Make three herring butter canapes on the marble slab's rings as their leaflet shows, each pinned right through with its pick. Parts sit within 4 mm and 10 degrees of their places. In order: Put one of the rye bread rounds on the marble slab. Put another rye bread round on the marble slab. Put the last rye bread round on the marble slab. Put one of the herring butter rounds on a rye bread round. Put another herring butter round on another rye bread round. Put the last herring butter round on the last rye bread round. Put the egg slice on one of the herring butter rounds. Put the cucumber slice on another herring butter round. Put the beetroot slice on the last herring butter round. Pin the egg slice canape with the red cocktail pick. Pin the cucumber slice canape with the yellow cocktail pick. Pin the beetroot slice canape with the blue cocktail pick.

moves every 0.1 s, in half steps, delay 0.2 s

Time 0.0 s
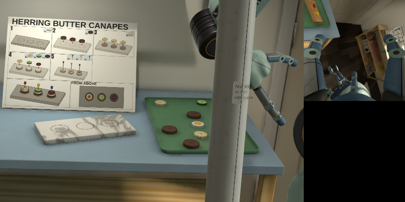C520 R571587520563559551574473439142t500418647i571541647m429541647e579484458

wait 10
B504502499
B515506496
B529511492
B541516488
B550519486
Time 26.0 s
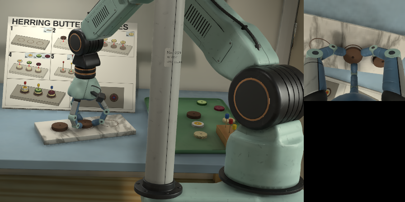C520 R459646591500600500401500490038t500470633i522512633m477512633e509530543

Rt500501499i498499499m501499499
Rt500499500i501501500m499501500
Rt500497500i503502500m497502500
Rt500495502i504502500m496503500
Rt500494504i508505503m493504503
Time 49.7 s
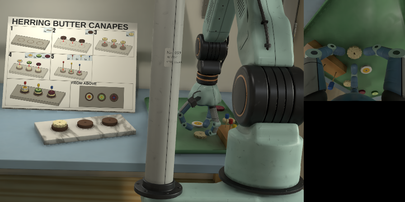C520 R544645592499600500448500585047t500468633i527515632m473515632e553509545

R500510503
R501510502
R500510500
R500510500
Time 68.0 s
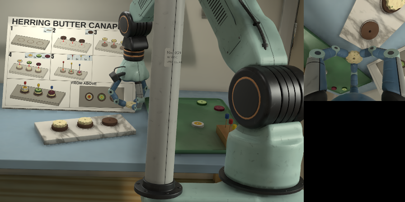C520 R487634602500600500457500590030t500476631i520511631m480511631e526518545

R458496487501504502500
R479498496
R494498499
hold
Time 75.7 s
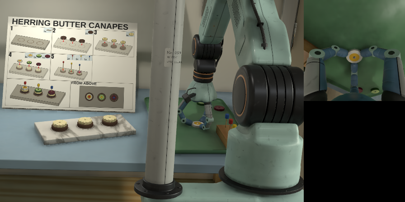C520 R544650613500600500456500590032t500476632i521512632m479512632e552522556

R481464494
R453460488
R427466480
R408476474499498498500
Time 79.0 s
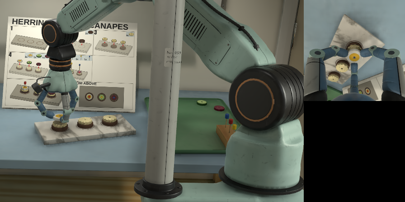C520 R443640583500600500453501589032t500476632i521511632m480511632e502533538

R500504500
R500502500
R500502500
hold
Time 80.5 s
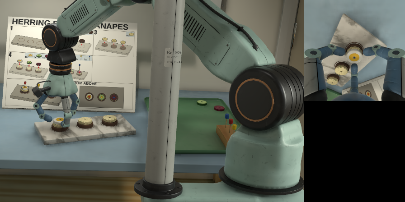C520 R443642583500600500453500589047t500468633i527516632m473516632e502534539

R509470506
R533468518500502500500
R560474533500504500500
R579488546503506500500
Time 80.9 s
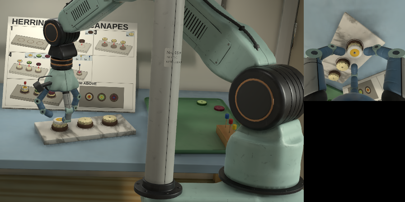C520 R444637584500600500454500589047t500468633i527516633m473516632e503532538

R591500552503506500500
R596506551502506499500
R597508552503508500500
R595508554503508500500
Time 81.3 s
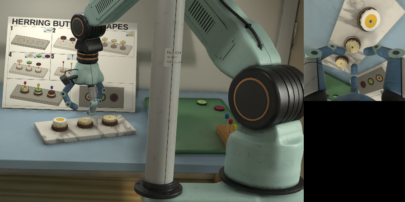C520 R462635595500600501458499591047t500468633i527516633m472516632e512525542

R596508555502506499500
R595508556502506499500
R595508556503506500500
R590508557504506499500
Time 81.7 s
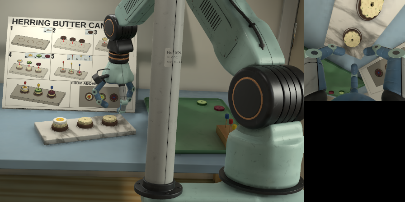C520 R483637607499600503462497593047t500468633i527516633m472516632e523523547

R590508560504508499500
R591510562503508500500
R591510564502506499500
R589508568502506499500
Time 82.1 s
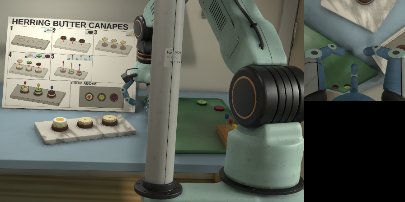C520 R503639621499600505467495594047t500468633i527516633m472516632e532525553

R583508568504506499500
R582508569504506499500
R583508570503508500500
R585510574503508500500
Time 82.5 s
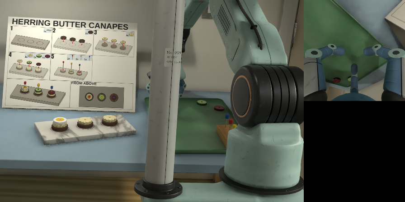C520 R522641636499600506472494596047t500468633i527516633m472516632e541531560

R581510574504506499500
R576508571504506499500
R570506563503506500500
R554506549503504500500
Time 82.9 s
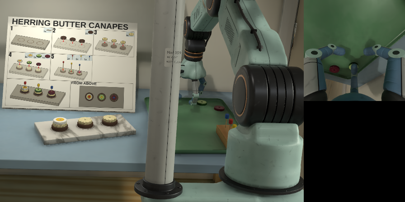C520 R540643653499600508477492597047t500468633i527516633m472516632e550544568

R536506535503504500500
R519502518
R506502505502500499500
R501500502
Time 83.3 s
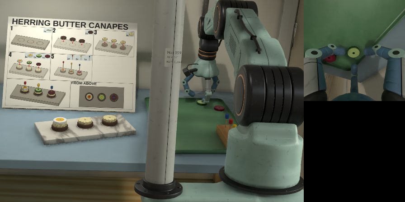C520 R551644663499600509480491598047t500468633i527516633m472516632e557560573

hold
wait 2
R497504500
R497508500
R499512498
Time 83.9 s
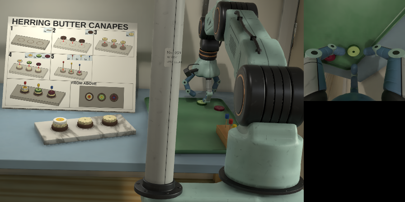C520 R551644663499600510480490598047t500468633i527516633m472516632e557560573

R500512500
R500510500
R500510500
R500510500
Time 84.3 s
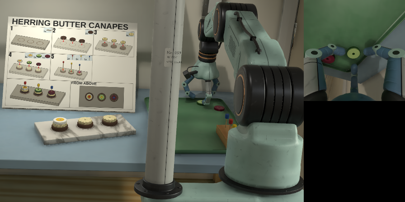C520 R551646663499600510480490598047t500468633i527516633m472516632e556561573

R500510500
R500508500
R500506500
R500506500
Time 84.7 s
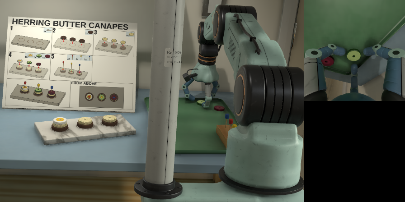C520 R551649663499600510480491598047t500468633i527516633m472516632e556562573

R500508500
R500500500t500499500
hold
hold
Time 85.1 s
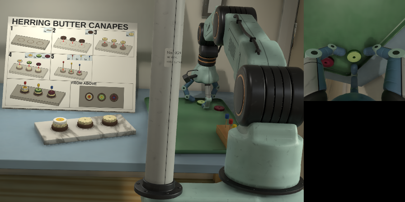C520 R551649662500600510480491598047t500469632i527516633m472516632e556563573

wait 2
Rt500500501
Rt500504500i496498500m504498500
hold
Ri496497500m504498500
Rt500506500i496497500m504498500
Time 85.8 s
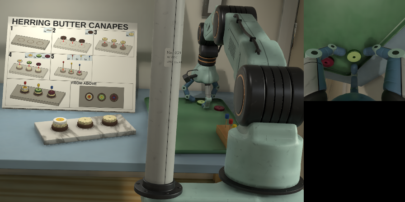C520 R551649662499600510480491598044t500470632i526515633m474515632e556562573

Ri496497500m504498500
Ri495498500m504498500
Rt500503500i495498500m504498500
Ri495498500m504498500
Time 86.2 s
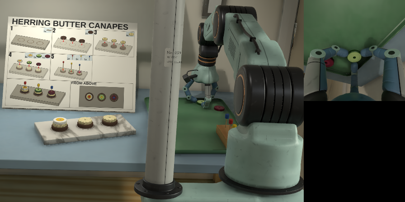C520 R551649663499600510480490598032t500476632i521512633m479512632e556562573

Rt500498500i499500499m501500500
Rt500500499i496498498m503498498
Rt500502498i495497496m505497496
Rm505497497
R498492501t500503499i495497497m505498498
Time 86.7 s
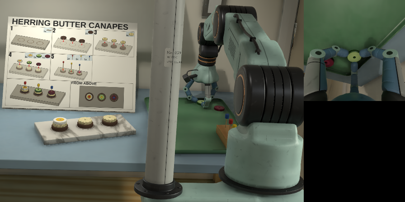C520 R551649663499600510480490598029t500477632i519510633m480511632e556562573

R497478500t500504499i494497497m506497498
R484466489t500504498i493497496
R464460472t500505497m507497496
R443464458i492496496m508496496
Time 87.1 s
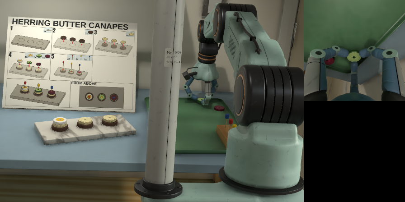C520 R549645662499600510480490598028t500477632i519510632m480511633e556558572

R428474444
R419482438
R418486437
R415490436
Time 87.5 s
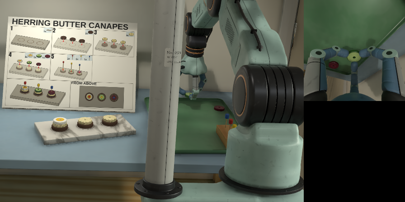C520 R535639650500599510480490597028t500477632i519510633m481511633e548540566

R415492436
R418490437
R418490437498502501500
R415490436
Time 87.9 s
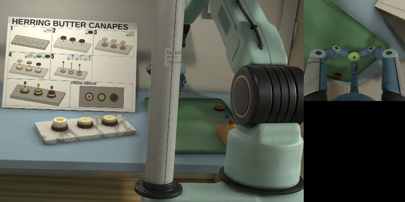C520 R518637637500599510480490597028t500477632i519510633m481511633e542531560

R416490438
R415490436
R416492438
R416490438
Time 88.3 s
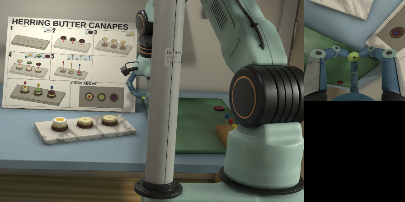C520 R500635623499599510481490598028t500477632i519510633m481511633e533524553

R416490438
R416492438
R415492436
R420490440
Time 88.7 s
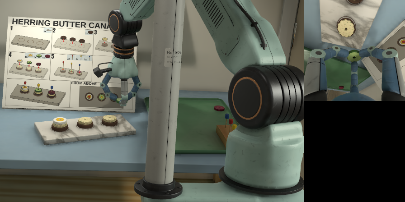C520 R479632607499599510481490598028t500477632i519510633m481511633e523520544

R425490444
R437492452
R452496463
R472498479
